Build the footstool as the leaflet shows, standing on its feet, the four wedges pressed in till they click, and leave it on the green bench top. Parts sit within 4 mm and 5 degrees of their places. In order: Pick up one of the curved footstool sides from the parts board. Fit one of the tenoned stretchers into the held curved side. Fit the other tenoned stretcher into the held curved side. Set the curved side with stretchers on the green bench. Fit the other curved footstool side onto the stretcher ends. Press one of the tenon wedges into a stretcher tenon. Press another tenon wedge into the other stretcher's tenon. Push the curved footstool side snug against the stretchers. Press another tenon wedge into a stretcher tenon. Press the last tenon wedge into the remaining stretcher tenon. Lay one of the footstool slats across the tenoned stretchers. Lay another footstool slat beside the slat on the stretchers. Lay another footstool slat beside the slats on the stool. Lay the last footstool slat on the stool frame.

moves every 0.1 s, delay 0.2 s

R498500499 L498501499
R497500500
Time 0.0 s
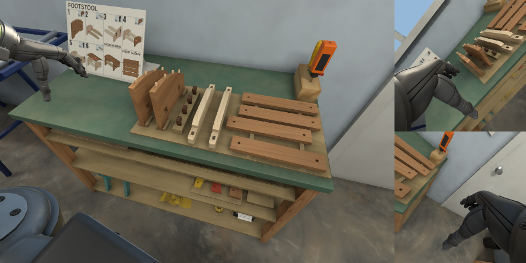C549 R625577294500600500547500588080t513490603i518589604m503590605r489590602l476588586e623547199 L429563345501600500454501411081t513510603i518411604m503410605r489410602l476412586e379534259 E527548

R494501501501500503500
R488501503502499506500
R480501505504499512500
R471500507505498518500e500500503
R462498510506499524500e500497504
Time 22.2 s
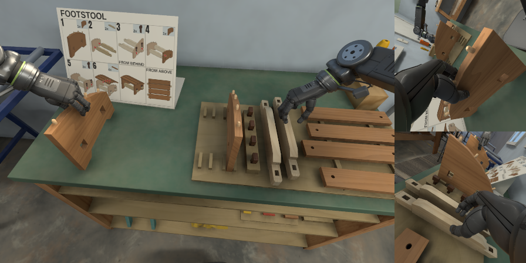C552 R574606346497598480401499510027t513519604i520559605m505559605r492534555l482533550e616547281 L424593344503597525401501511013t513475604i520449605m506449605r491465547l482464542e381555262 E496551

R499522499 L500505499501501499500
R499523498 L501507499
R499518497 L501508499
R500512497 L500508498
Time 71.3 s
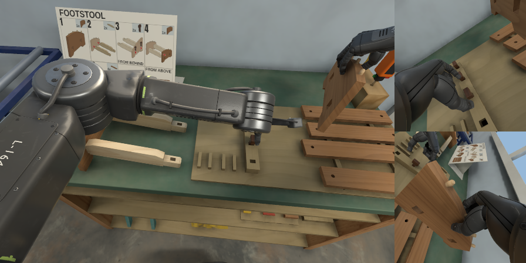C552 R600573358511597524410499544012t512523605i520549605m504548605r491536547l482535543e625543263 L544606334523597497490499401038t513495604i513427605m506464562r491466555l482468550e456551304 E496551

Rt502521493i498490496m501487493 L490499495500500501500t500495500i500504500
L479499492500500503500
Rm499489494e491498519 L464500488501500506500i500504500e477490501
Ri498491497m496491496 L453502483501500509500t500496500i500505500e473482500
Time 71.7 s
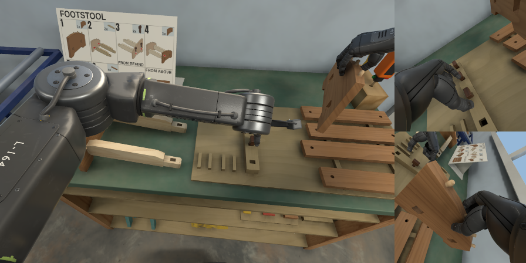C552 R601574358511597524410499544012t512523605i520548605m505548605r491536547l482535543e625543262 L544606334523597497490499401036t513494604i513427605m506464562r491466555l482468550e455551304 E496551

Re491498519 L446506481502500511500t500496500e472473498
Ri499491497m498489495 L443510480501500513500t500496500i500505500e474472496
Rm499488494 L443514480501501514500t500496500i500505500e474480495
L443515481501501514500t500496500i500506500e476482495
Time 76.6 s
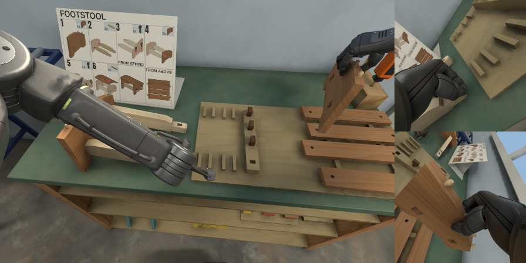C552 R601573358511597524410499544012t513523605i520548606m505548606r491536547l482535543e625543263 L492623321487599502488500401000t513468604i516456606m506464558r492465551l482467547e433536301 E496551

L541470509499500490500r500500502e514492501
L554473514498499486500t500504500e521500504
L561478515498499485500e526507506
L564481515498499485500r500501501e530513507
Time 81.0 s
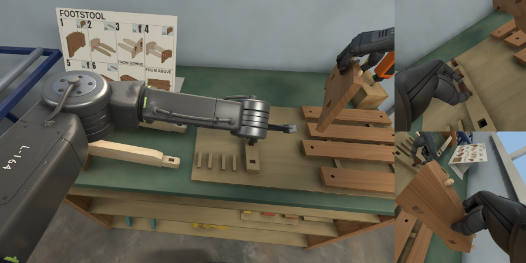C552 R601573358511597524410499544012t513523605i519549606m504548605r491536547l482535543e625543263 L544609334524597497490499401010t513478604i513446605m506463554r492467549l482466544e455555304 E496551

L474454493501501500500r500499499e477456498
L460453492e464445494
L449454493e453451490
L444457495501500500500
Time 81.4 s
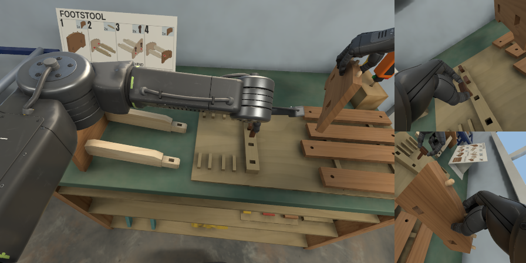C552 R601574358511597524410499544012t512523605i519549606m504548606r491536547l482535543e625543262 L541595334524597497490500401011t513478604i513446605m506462553r492465548l482465543e451545304 E496551

L440461498501500501500r499499499
L439464501
L437466503e445492480
L436469505e446496477
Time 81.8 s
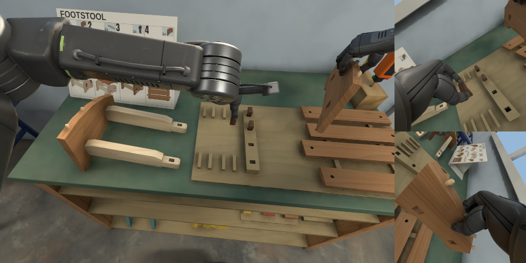C552 R601574358511597524410499544012t512523605i519549606m504548606r491536547l482535543e625543263 L524581333524597499489502401011t513477604i513446605m506462552r492465547l482465543e434530300 E496551

L435470507501501500500e448499474
L435473509
L434475510
Rm501488494 L433478512
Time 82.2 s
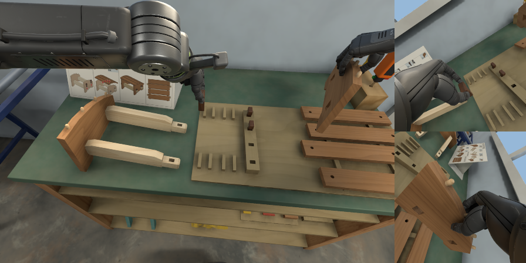C552 R601574358511597524410499544012t512523605i519549606m504548606r491536547l482535543e625543263 L503570335524597500489502401011t513477604i513446605m506462552r491464547l482465543e415526292 E496551

L432480513
L432483513e470511475
L432486514
L431489514
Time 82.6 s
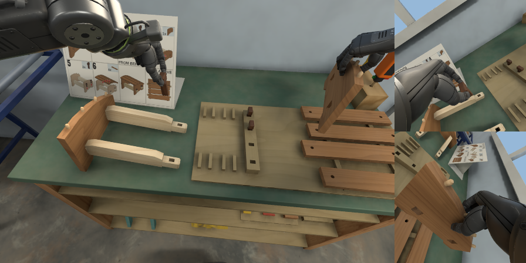C552 R601574358511597524410499544012t512523605i519548606m507548606r491536547l482535543e625543263 L482562340524597500488503401011t513477604i513446605m506462552r491464547l482465543e399528281 E496551

L431493514500500501500
L430498513499500501500
L430502512
L431509509
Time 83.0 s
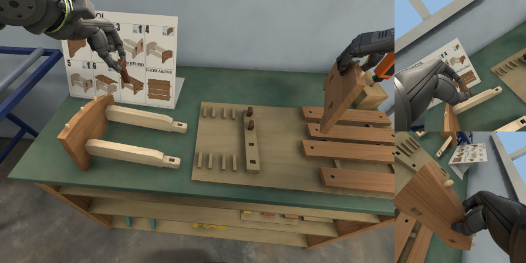C552 R601573358511597524410499544012t512523605i519548606m507548606r491536547l482535543e625543263 L460558346524597500488503401011t513477604i513446605m506462552r491464547l482465543e388532270 E496551

L432515506499501500500
L436524500
L441533492
L452543482499500501500
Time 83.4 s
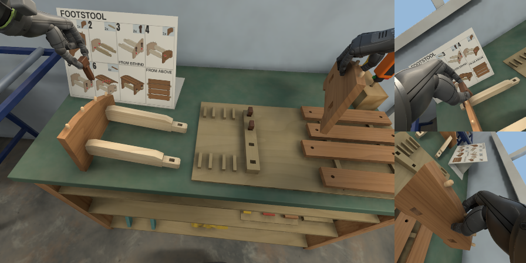C552 R601573358511597524410499544012t512523605i519548606m507548606r491536547l482535543e625543263 L437560350524597499488502401011t513477604i513446605m506462552r491464547l482465543e382537262 E496551

L464549472
L477553464
L488554458
L497549458
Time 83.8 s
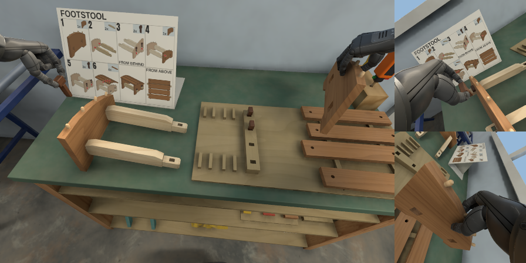C552 R601573358511597524410499544012t512523605i519548606m507548606r491536547l482535543e626543263 L420572346523597498487501401011t513477604i513446605m506462552r491464547l482465543e377544252 E496551

Rt502521493i499493497m497488493 L501540463
L502528473
L501515484
hold
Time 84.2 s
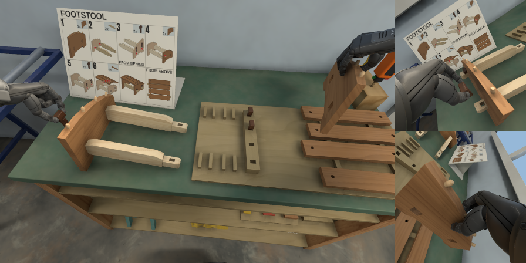C552 R601573358511597524410499544012t512523605i519548606m507548606r491536547l482535543e626543263 L418589334523597498487501401011t513477604i513446605m506462552r491464547l482465543e373549239 E496551

hold
hold
hold
L501502498
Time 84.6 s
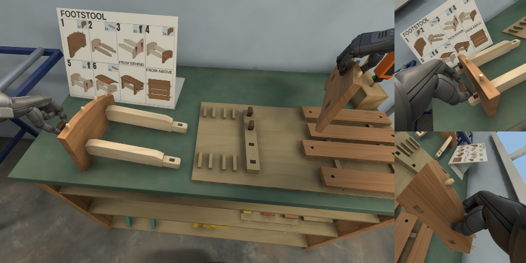C552 R601574358511597524410499544012t513523605i519549605m505548605r491536547l482535543e625543263 L418592330523597497487500401011t513477604i513446605m506462552r491464547l482465543e373550235 E496551

L503504498
L506507498499501500500
L509509497
L509509497
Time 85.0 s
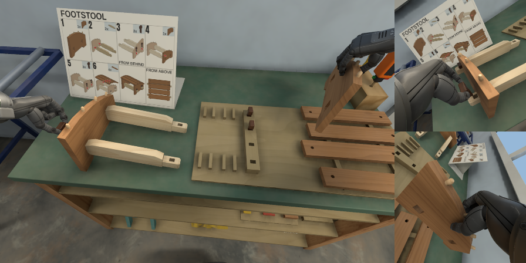C552 R601573358511597524410499544012t513523605i519549605m505548605r491536547l482535543e625543263 L419593330523597497487500401011t513477604i513446605m506462552r491464547l482465543e373550236 E496551

L509509497
L506508498
Rt500521493 L504508498
L501508498
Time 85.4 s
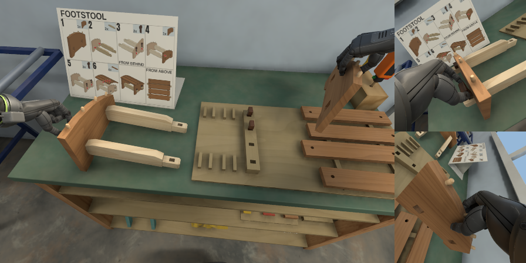C552 R601574358511597524410499544012t513523605i519549605m505548605r491536547l482535543e625543263 L422595330523597496486499401011t513477604i513446605m506462552r491464547l482465543e373550237 E496551

L499509498
L499509498
L499507498
L499505498
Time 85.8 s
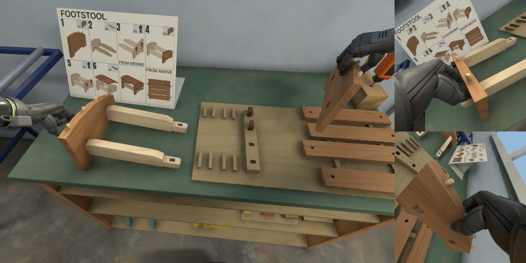C552 R601573358511597524410499544012t513523605i519549605m505548605r491536547l482535543e625543263 L423598330523597496486499401011t513477604i513446605m506462552r491464547l482465543e373551238 E496551

hold
hold
L499501498
hold
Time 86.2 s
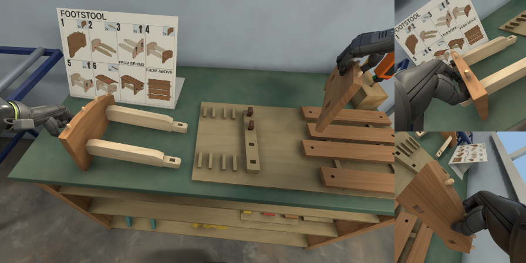C552 R601573358511597524410499544012t513523605i519549605m505548605r491536547l482535543e625543263 L423600330523597496486499401011t513477604i513446605m506462552r491464547l482465543e373551238 E496551

hold
L499504498t503475491i505524490m500500501
L498508498t504466484i507532482
Rt499521493 L497513498t504465483i507533481
L496516499t504465483i507534481
L496517498m500500499
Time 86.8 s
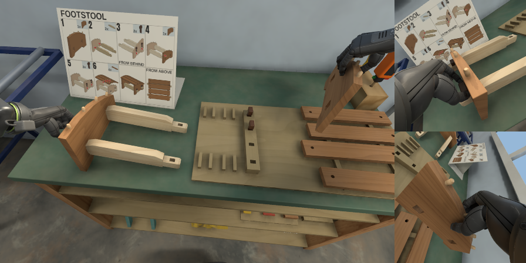C552 R601573358511597524410499544012t513523605i519549605m505548605r491536547l482535543e625543263 L422601330523597496486499401010t513477604i513447605m506462553r491464547l482465543e373551238 E496551

L496516498t505465483e502501520
L497515498
L498513498
L499512498
